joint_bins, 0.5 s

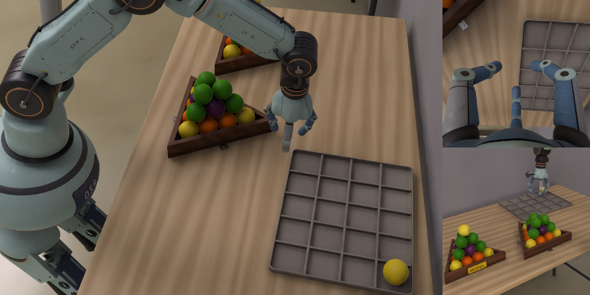R joints -11 31 85 6 57 34, 527 133 159, -4 12 -99, 89 -44 -9, 57, tips 0 -36 146, 32 18 147, -32 18 146. Torso joints 263. Base. Camera 614 -895 1113, -17 69 -70, 97 24 0

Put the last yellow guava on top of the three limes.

156 143 110 130 88 149 102 128 128 128 128 128 128 128 128 128 128 128 128 128
